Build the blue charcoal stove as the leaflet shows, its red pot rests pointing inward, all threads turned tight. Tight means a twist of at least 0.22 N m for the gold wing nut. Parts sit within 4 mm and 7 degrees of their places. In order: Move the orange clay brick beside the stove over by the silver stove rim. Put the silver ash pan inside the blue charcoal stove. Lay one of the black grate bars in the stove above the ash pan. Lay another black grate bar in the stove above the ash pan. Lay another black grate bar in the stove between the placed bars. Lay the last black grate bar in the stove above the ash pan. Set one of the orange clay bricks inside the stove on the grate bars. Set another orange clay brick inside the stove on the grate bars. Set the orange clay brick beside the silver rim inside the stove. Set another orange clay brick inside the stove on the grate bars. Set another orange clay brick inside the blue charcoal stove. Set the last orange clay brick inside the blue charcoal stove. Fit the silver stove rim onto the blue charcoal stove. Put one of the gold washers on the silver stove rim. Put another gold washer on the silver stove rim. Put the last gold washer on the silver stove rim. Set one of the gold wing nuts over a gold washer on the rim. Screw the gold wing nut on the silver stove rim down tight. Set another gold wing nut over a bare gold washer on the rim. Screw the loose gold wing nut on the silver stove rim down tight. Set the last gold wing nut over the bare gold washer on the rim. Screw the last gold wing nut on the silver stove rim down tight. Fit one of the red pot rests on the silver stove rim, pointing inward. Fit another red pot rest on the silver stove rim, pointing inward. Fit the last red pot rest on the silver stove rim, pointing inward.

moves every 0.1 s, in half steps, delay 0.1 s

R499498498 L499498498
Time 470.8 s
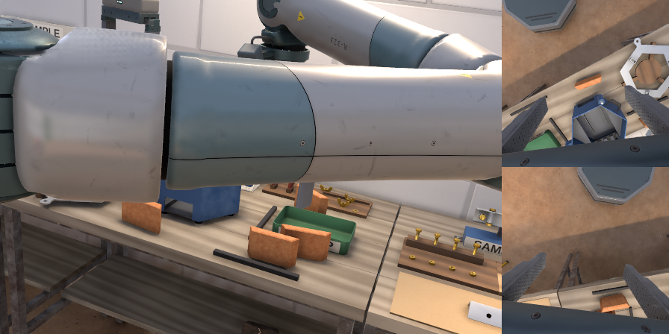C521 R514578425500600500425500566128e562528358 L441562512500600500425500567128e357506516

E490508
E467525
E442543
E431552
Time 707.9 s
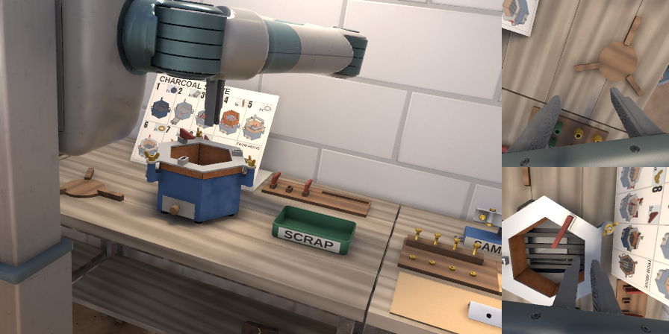C521 R488601581499600499537501593018e556537526 L390607590500600500514500401082e308517585

R644546525499402502500
R644550525499402502500
R643558524499402502500
R643564524499402502500
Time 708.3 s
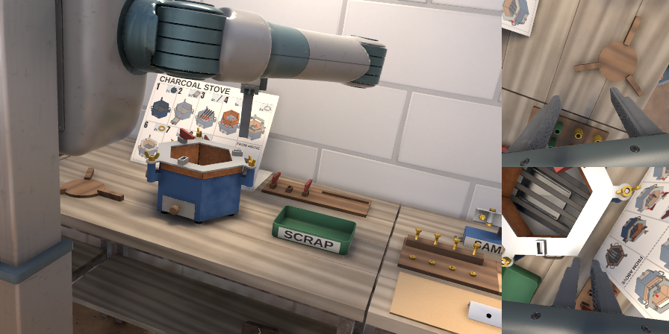C521 R508607585498600497492503600018e562539519 L390607590500600500514500401082e308517585

R641568524501402502500
R642568526501404504500
R642568526501404504500
R637566523499408504500
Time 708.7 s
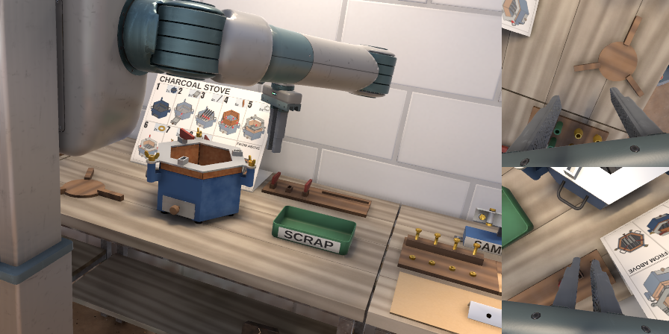C521 R530618589498600495443503582018e565543514 L390607590500600500514500401082e308517585

R626560522501414504500
R604550517501428502500
R578538514501444502500
R552524509502462499500
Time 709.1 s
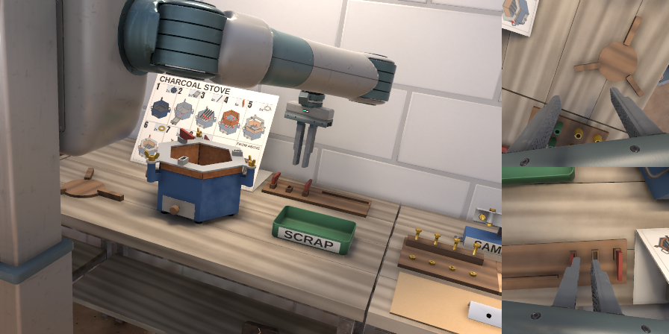C521 R550628592497600493412500548018e565547513 L390607590500600500514500401082e308517585

hold
hold
R504500499
hold
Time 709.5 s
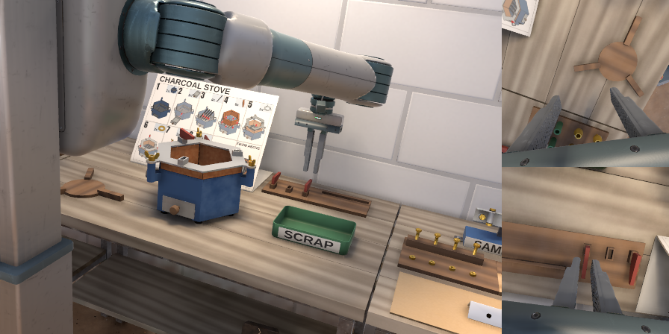C521 R557631594498600493406500533018e564548514 L390607590500600500514500401082e308517585

R499500498500500500500
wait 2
R495514497498500501503
R493532498498502501500
R493554498
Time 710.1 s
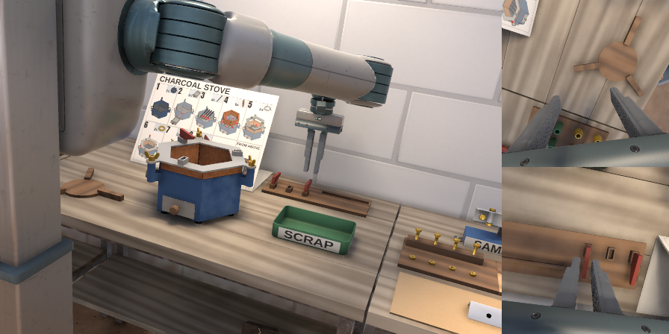C521 R557631594498600493406500533021e564548514 L390607590500600500514500401082e308517585

R495564497
R497558497
R499544496
R499526498
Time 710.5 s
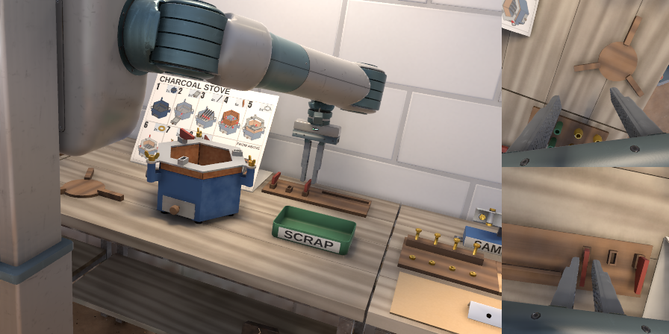C521 R556640594498600492406500534021e562553516 L390607590500600500514500401082e308517585

hold
hold
hold
hold
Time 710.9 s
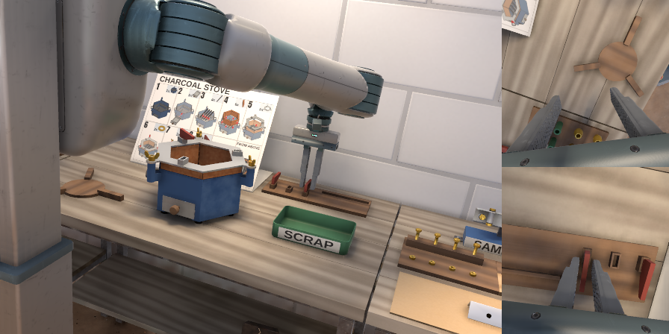C521 R556644594498600493406500534021e561555516 L390607590500600500514500401082e308517585

hold
hold
hold
R497498497
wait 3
R499498498500500500479
hold
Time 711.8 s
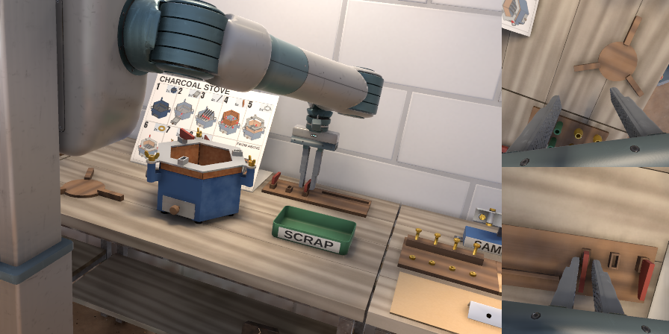C521 R556644594498600493406500534021e561555516 L390607590500600500514500401082e308517585

hold
hold
R499492498
R499472498
R496448493
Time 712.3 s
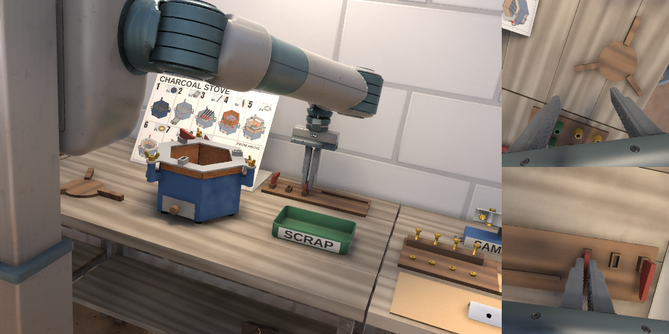C521 R556644594498600492406500534007e561555516 L390607590500600500514500401082e308517585

R484420479
R466402459
R442394431502502501500e551444443
R423394407
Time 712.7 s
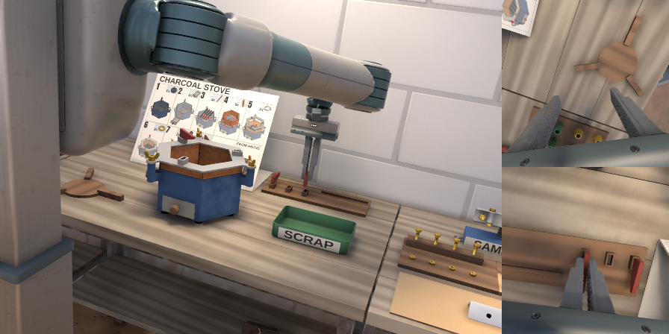C521 R554634592498600493406501534007e565550513 L390607590500600500514500401082e308517585

R408398390502502501500
R404400381
R401400380500500500500
R401402380500500500500
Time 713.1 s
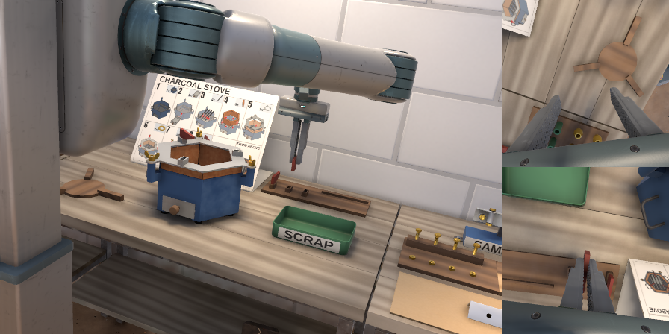C521 R541618577498600495406500535007e573541501 L390607590500600500514500401082e308517585

R399402380
R396410377500502500500
R393428371502502499500e511464478
R388452369
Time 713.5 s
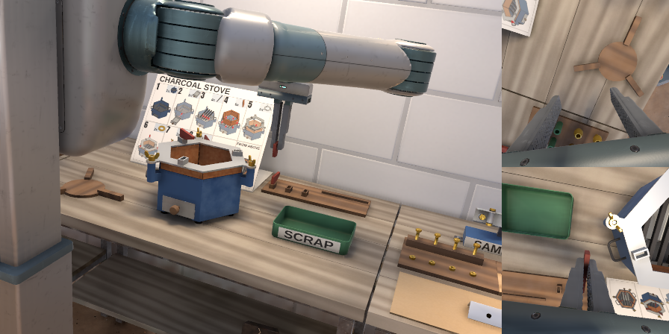C521 R525603559499600497406500535007e577535494 L390607590500600500514500401082e308517585

R386474377
R381488397500500500500
R367496436
R350500472502500499500
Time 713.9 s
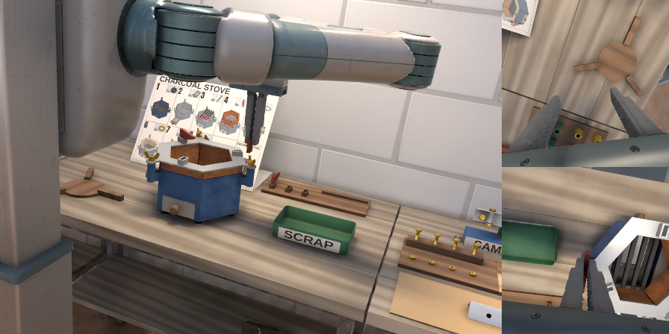C521 R508598541500600498407501536007e578532494 L390607590500600500514500401082e308517585

R340504500e403506657
R342504514502502501500
R365502516
R397500511
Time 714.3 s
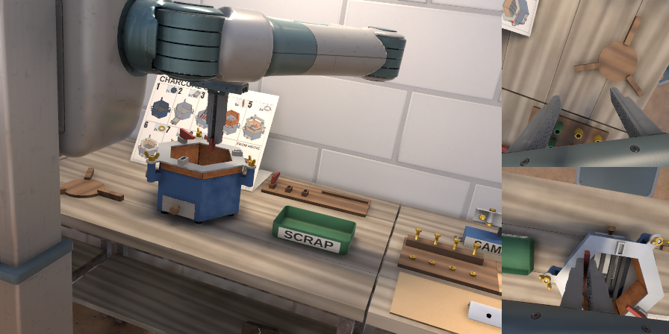C521 R485598539501600499407501536007e565533515 L390607590500600500514500401082e308517585

R437500505
hold
hold
hold
